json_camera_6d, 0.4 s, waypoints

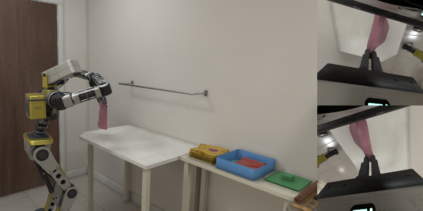R -425 -22 2230, 24 91 33, 80 -38 47, 8. L -483 -38 2313, 25 91 34, -79 39 -47, 8. Base. Camera 649, 4 -99 -16
{"right": {"position": [-0.425, -0.022, 2.230], "rotation": [-0.554, -0.153, 0.818, 0.797, -0.381, 0.469], "gripper": 0.008}, "left": {"position": [-0.483, -0.038, 2.313], "rotation": [0.559, 0.152, -0.815, -0.792, 0.390, -0.471], "gripper": 0.008}, "base": [0.000, 0.000, 0.000]}

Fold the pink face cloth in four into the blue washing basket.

{"right": {"position": [-0.424, -0.022, 2.230], "rotation": [-0.551, -0.151, 0.820, 0.799, -0.380, 0.467], "gripper": 0.007}, "left": {"position": [-0.482, -0.038, 2.313], "rotation": [0.558, 0.156, -0.815, -0.793, 0.389, -0.469], "gripper": 0.007}, "base": [0.000, 0.000, -0.186]}
